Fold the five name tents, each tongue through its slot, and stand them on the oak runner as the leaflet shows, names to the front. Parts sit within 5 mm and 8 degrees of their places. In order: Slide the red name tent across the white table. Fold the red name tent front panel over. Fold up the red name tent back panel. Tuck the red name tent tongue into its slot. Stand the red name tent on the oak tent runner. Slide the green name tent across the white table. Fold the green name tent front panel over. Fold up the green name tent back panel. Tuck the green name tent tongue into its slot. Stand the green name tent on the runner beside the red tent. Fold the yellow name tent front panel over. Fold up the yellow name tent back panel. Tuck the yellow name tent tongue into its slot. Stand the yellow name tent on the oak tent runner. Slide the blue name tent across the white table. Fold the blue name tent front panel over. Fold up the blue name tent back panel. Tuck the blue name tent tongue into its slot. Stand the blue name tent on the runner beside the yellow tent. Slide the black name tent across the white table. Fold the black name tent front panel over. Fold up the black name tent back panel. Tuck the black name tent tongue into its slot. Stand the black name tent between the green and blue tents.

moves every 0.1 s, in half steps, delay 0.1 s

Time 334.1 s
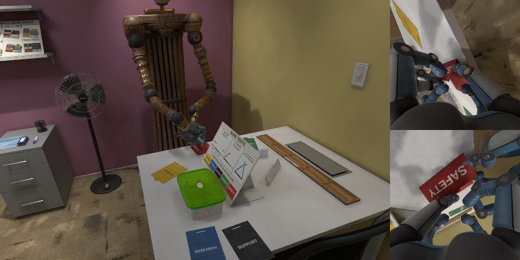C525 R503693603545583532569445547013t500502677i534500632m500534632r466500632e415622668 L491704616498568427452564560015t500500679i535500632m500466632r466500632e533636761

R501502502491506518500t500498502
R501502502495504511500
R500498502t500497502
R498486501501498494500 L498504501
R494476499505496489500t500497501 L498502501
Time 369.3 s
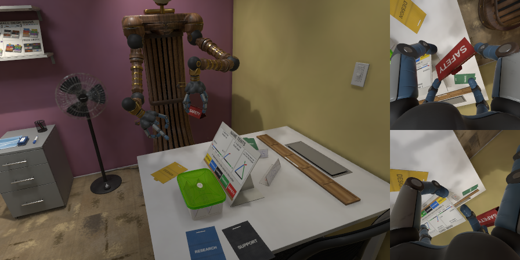C525 R445659584563575519570435530046t500467663i646500658m500533663r355500659e387629672 L501623607500600500435500576126t500573679i567500679m500427679r432500679e571569683

L531430582502484500500i499500500m500504500r500500499e572410532
L536448595501484502500t500497500i501500500r499500500e572438553
L539456602501484502500t500498499i502500500m500503499r498500500e569442562
L538460604504484501500r498500500e561446562
L538460604504486501500t500498500i502500500m500503500r498500500e553468569
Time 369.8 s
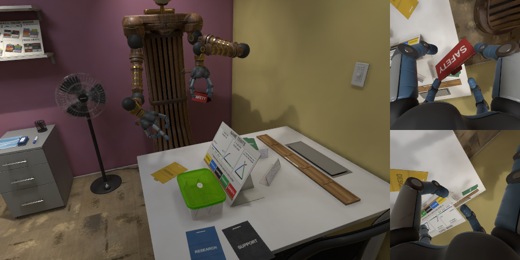C525 R446659584563575519570435530046t500467663i646500658m500533663r355500659e387629672 L511608632500600499424501565126t500573679i568500679m500427679r432500679e591549698

L537460602504486501500m500502500e548488574
L537460602504484501500t500498500e545490577
L536462604504484501500m500503500e542486580
L536460604504484501500t500497500i499500500m500505500r501500500e537488583
L537460602502486500500
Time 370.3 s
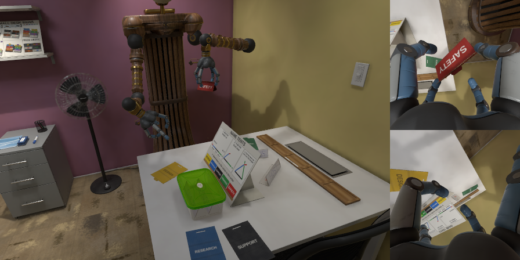C525 R446659584563575519570435530046t500467663i646500658m500533663r355500659e387629672 L522597660500600499415500553126t500573679i569500679m500427679r431500679e604546721

L537460602502486499500
L534464595504486499500m500504500
L519478558504490501500t500498500i501500500m500503500
L503492519r499500500
hold
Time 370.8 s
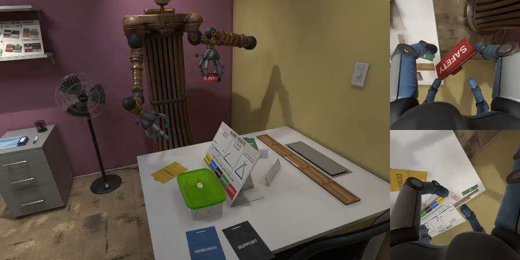C525 R446659584563576519570435530046t500467663i646500658m500533663r355500659e387629672 L529590679499600499411500545126t500573679i569500679m500427679r431500679e610544740

hold
hold
Lt500497500i499500500m500504500r501500500
R497496503 L497498505
R495498503 L495498505
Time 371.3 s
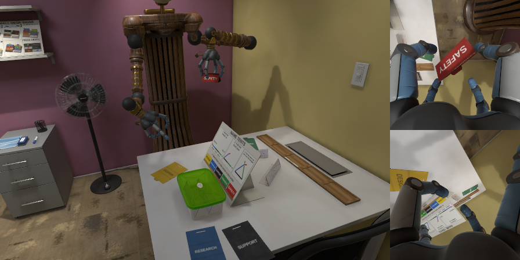C525 R446659584563576519570435530046t500467663i646500658m500533663r355500659e387629672 L529590678500600501411499545126t500573679i568500679m500427679r431500679e610544739

hold
Lt500498500
Li501500500m500503500r499500500
hold
B502503497
B507510489
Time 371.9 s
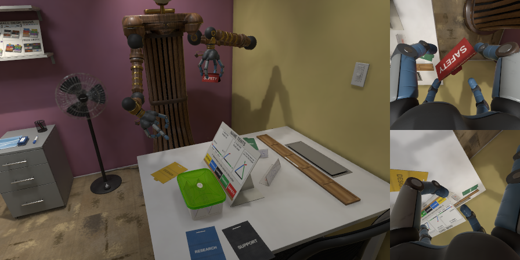C525 R445659584563576519570435530046t500467663i646500658m500533663r355500659e387629672 L529590678500600501411499545126t500573679i569500679m500427679r431500679e610544738

Li499500500m500504500r501500500 B515519477
Lt500497500m500505500 B524529466
B531537456
Lm500504500 B535542449
B538545445
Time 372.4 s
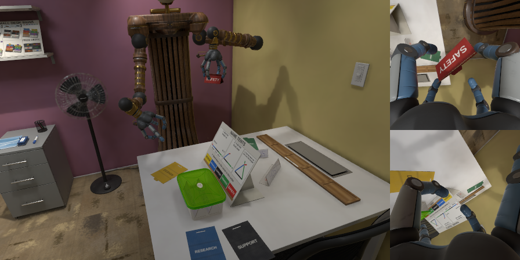C525 R441659577565576511573435521046t500467663i646500658m500533663r355500659e395628671 L535590660500600501417499555126t500573679i568500679m500427679r431500679e625544705

Lt500498500i501500500m500503500r499500500 B540547444
R496496504 B539545444
B535542448
B531537455
Lt500497500i499500500m500504500r501500500 B525530464
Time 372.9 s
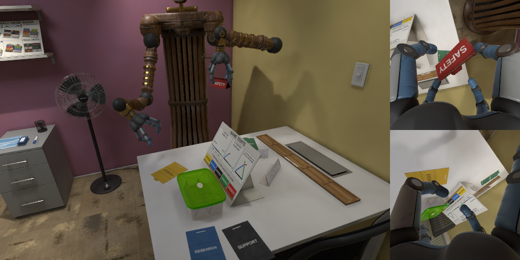C525 R432659567565576497576435505046t500467663i646500658m500533663r355500659e406629669 L542590629500600501430499571126t500573679i569500679m500427679r431500679e639544655

Lm500505500 B517521474
Lr502500500 B509511486
Lr501500500 B503506493
Lm500504500 B502510490
Lt500498500i501500500m500503500r499500500 B505521480
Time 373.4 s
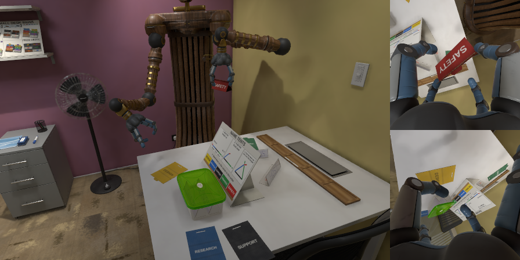C525 R428659565565575493576435500046t500467663i646500658m500533663r355500659e409629669 L542590618500600501436499576126t500573679i568500679m500427679r432500679e641543640

B510532471
Lm500502500r498500500 B513541463
Lm500503500r499500500 B516549456
B517554450
Lt500496500i498500500m500505500r502500500 B518555447
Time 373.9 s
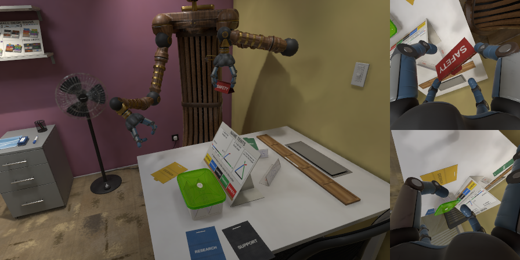C525 R427659565563576484575435489046t500467663i646500658m500533663r355500659e423629671 L547590603500600501446499584126t500573679i569500679m500427679r431500679e648544608

Lm500506500 B518554448
B517552450
Lt500497500m500504500 B515548454
Lt500498500i501500500r499500500 B513542460
Lm500503499 B511534468
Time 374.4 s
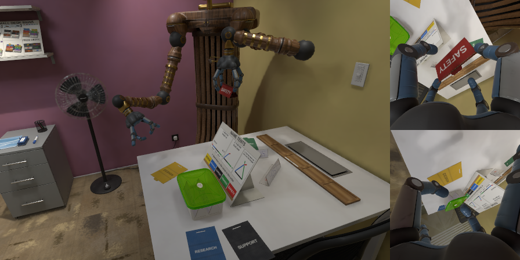C525 R424659568559576472572435475046t500467663i646500658m500533663r355500659e440629672 L549590581500600501464499593126t500572679i567500679m500427679r432500679e649544569

Li502500500r498500500 B507524478
B503512488
Lt500499499m500502500
Lm500503500
Lt500498500m500504500
